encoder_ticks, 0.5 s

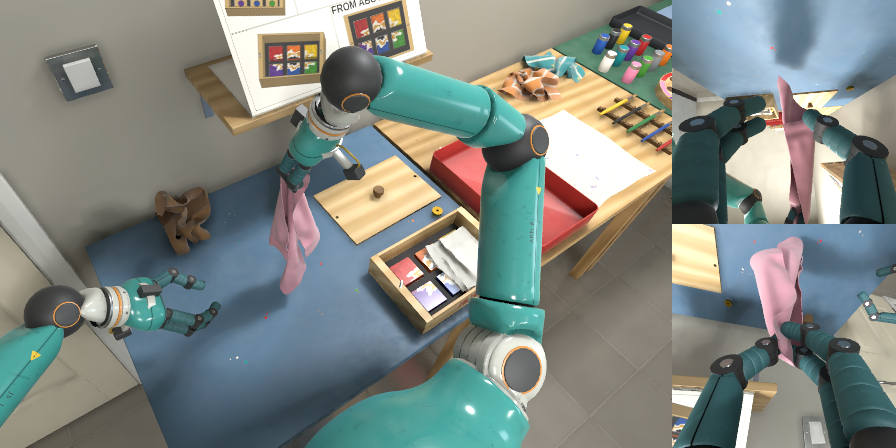R joints 160 69 -75 97 113 -100 -41, 481 -120 345, 37 13 -92, -32 95 0, 0, tips 0 -3 145, 12 5 146, -12 1 147. L joints 117 88 -69 117 -44 52 40, 471 84 160, 3 -77 -63, 99 -6 12, 36, tips 0 27 146, 12 -26 146, -12 -26 146. Torso joints 311. Base. Camera 31 131 862, 50 -37 -78, -56 -83 3
3868,2835,1193,3153,3335,906,1581,0,0,-3,145,12,5,146,-12,1,147,3381,3053,1259,3374,1544,2635,2501,36,0,27,146,12,-26,146,-12,-26,146,311,0,0,2048

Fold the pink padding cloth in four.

3857,2848,1216,3170,3339,897,1692,0,0,21,130,12,-14,137,-12,-17,136,3347,3038,1247,3386,1582,2580,2536,36,0,27,145,12,-26,146,-12,-26,146,311,0,0,2048
